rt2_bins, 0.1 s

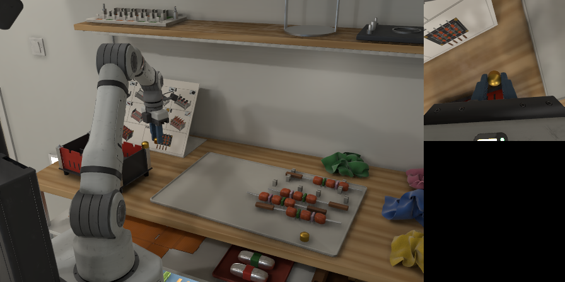R 575 316 973, 1 0 -100, -18 -98 0, 25. Base. Camera -457 -775 1638, 71 57 -42, 61 -79 -3

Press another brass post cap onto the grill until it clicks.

0 121 145 131 128 128 129 225 128 128 128
